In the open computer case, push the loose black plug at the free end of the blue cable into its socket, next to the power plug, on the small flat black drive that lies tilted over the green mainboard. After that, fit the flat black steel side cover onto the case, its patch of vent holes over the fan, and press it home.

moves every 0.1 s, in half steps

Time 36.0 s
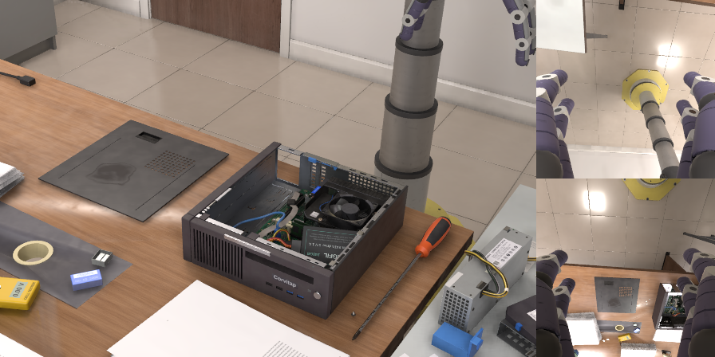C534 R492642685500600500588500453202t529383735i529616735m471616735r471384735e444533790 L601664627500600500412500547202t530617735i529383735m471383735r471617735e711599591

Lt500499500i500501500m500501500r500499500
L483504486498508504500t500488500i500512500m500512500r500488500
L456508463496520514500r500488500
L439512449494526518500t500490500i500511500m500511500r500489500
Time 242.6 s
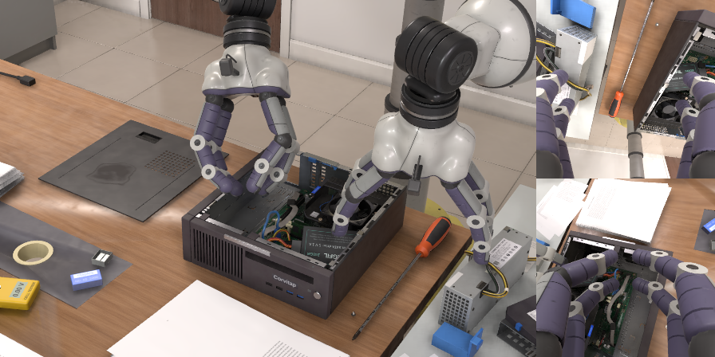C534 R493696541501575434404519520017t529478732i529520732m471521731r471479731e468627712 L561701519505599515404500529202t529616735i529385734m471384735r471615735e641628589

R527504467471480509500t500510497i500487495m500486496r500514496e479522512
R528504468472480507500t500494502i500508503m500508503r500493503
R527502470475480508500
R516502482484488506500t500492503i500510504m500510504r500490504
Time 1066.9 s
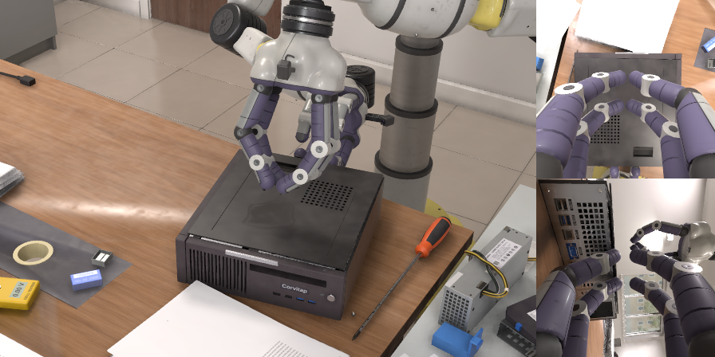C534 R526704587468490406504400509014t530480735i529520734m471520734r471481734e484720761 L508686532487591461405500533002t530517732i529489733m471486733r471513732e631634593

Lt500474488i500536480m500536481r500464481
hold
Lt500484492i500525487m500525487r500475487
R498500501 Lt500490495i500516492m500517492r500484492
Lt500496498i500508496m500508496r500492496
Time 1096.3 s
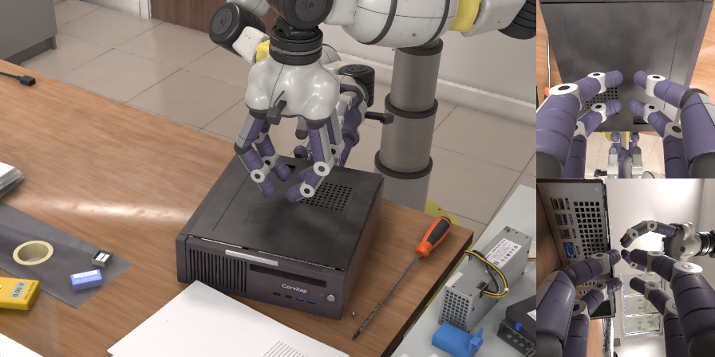C534 R526703588468489406503401510014t529480735i529520734m471520734r471481734e483720761 L511695546500600500406500534044t530539735i529469735m471467735r471532735e615631600

R510496531 L501458502i500443503m500442502r500558502e493484501
R513486541 L505460503t500525498i500468498m500468498
R516474547t500493499i500507500m500507500r500492500 L511458504t500507499i500488498m500488498r500512498
R514460548t500481499i500519500m500519500r500480500e488504520 L515454506t500501500i500496499
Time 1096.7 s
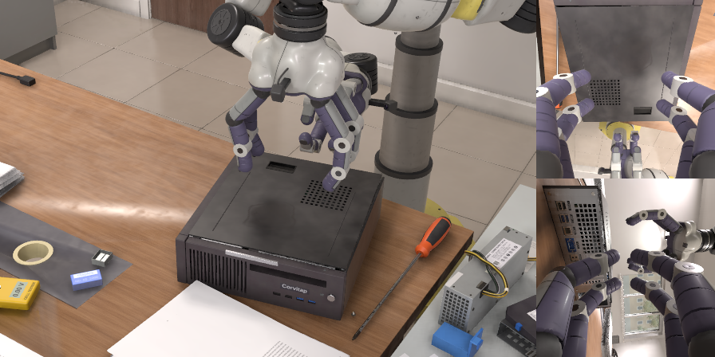C534 R529699598468490406503401510023t529475734i529524734m471524734r471476734e482722767 L513686547499600499406500534126t530576734i529425735m471424734r471575735e616628599

R512448545t500471500i500530500m500530500r500470500e486500514 L518452506i500500499m500501500
R507438543t500466500i500536500m500536500r500465500e486498512 L519450507t500499500i500501500r500499500
R509434542t500467500i500535500m500535500r500465500e490498506 L522450510t500499500i500501500
R506430542e490496503 L523448509t500499500i500501500m500501500e519462489
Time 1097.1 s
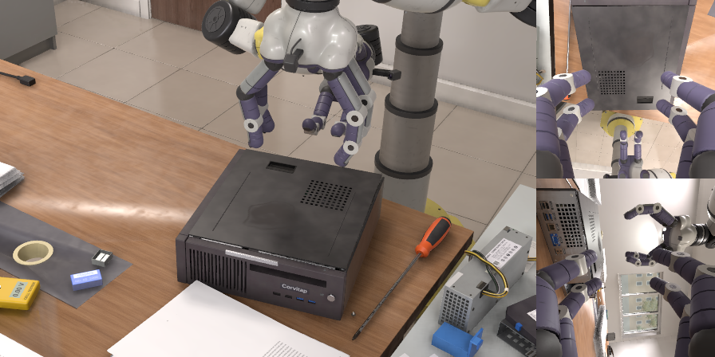C534 R531686608469490406503400509107t529433734i529566735m471566735r471434735e478721769 L517675549499600499406500534124t530575734i529425735m471425734r471575734e621624596

R505438535i500512500m500512500e494498502 L523450509t500499500i500501500r500499500e524446488
R504460520e499500498 L522446508m500502500e527436488
L520452509t500499500i500501500r500499500e524444491
L513472503t500499500r500498500e512462495
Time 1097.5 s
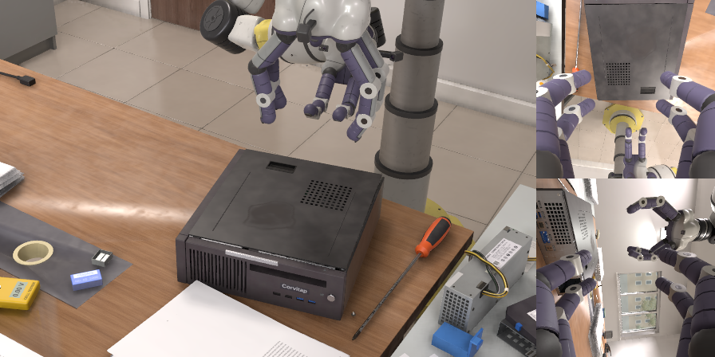C534 R532679611468490406503400509119t529428734i529572735m471572735r471428734e477721769 L522665551500600498406500534122t530574734i529426735m471426734r471574734e628613593

Li500501500
Li500501500
R498500501
hold
hold
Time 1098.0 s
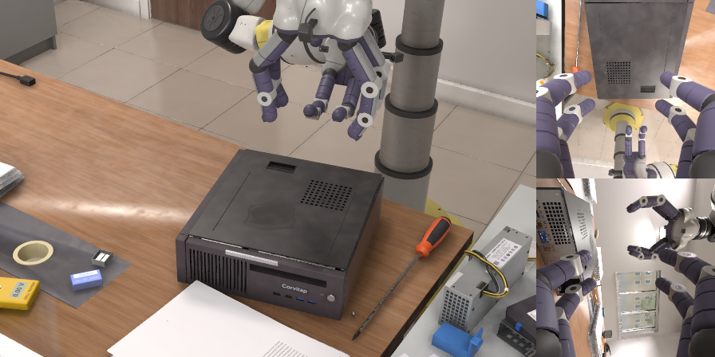C534 R531679611468489406504401510119t529428734i529572735m471572735r471427734e477721769 L522664551500600500406500534121t530573734i529426735m471427734r471573734e628611593

R500498500
hold
R500498500
hold
hold
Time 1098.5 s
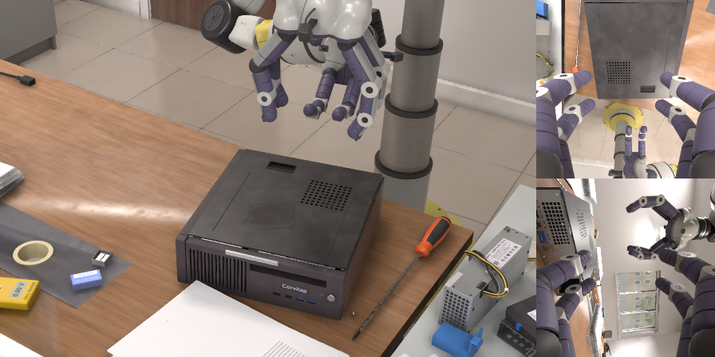C534 R531679611468489406504401510119t529428734i529572735m471572735r471427734e477721769 L522664551500600500406500534121t530573734i529426735m471427734r471573734e628611593

hold
hold
hold
hold
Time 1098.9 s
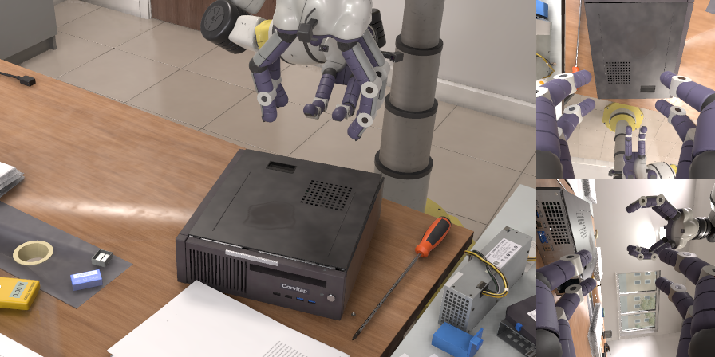C534 R531679611468489406504401510119t529428734i529572735m471572735r471427734e477721769 L522664551500600500406500534121t530573734i529426735m471427734r471573734e628611593

done
